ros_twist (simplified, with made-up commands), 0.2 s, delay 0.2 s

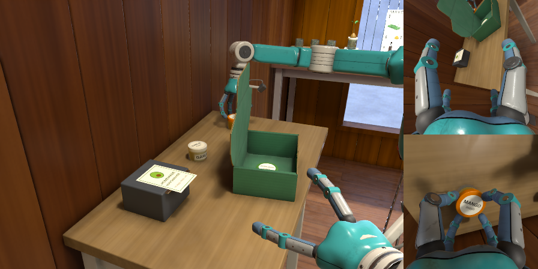R 585 -353 45, 8 21 -97, 91 38 16, 53, tips 0 -36 123, 34 0 121, 0 30 123, -31 0 123. L 449 355 171, 39 -87 -30, -92 -35 -17, 126, tips 0 73 123, 73 0 123, 0 -73 123, -73 0 123. Base. Camera 537 741 486, 13 -90 -42, -99 -14 -2

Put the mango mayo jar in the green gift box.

right_twist: {linear: {x: 0.000, y: 0.000, z: 0.000}, angular: {x: 0.00, y: 0.00, z: 0.00}}
right_gripper: {position: 0.033}
right_thumb: {thumb_x: 0.000, thumb_y: 0.060, thumb_z: -0.020}
right_index: {index_x: -0.067, index_y: 0.000, index_z: -0.027}
right_middle: {middle_x: 0.000, middle_y: -0.082, middle_z: -0.038}
right_ring: {ring_x: 0.082, ring_y: 0.000, ring_z: -0.038}
left_twist: {linear: {x: 0.000, y: 0.000, z: 0.000}, angular: {x: 0.00, y: 0.00, z: 0.00}}
left_gripper: {position: 0.126}
left_thumb: {thumb_x: 0.000, thumb_y: 0.000, thumb_z: 0.000}
left_index: {index_x: 0.000, index_y: 0.000, index_z: 0.000}
left_middle: {middle_x: 0.000, middle_y: 0.000, middle_z: 0.000}
left_ring: {ring_x: 0.000, ring_y: 0.000, ring_z: 0.000}
cmd_vel: {linear: {x: 0.000, y: 0.000}, angular: {z: 0.00}}
